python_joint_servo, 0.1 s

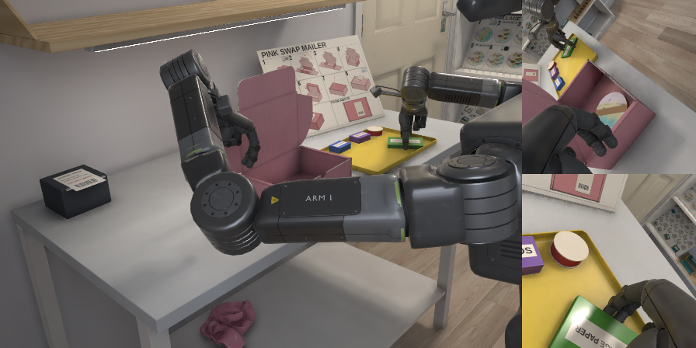R joints 77 63 -63 94 43 -94 85, 555 -471 18, 0 0 -100, 49 -87 0, 65, tips 15 7 124, 24 87 125, 6 87 125, -10 40 62, -21 39 56. L joints 90 37 -49 76 100 -99 -60, 563 195 156, 14 3 -99, 15 99 5, 50, tips 15 -14 124, 24 -80 125, 7 -79 125, -10 -40 67, -22 -39 60. Torso joints 172. Base. Camera -177 835 549, 66 -64 -39, -71 -70 -5
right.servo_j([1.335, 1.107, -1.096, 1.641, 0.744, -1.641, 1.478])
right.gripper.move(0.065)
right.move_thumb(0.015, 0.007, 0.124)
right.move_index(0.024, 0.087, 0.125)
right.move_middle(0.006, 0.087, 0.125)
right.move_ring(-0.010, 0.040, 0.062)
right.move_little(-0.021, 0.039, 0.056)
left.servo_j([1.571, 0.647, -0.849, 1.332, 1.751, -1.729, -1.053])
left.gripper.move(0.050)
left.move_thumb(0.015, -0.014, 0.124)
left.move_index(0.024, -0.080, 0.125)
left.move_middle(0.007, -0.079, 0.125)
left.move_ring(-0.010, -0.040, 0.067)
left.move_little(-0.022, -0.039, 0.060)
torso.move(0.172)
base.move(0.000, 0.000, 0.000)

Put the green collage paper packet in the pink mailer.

right.servo_j([1.344, 1.106, -1.091, 1.642, 0.748, -1.652, 1.472])
right.gripper.move(0.050)
right.move_thumb(0.016, 0.025, 0.123)
right.move_index(0.023, 0.077, 0.125)
right.move_middle(0.006, 0.078, 0.124)
right.move_ring(-0.010, 0.040, 0.059)
right.move_little(-0.020, 0.039, 0.054)
left.move_thumb(0.015, -0.015, 0.124)
left.move_little(-0.021, -0.039, 0.060)
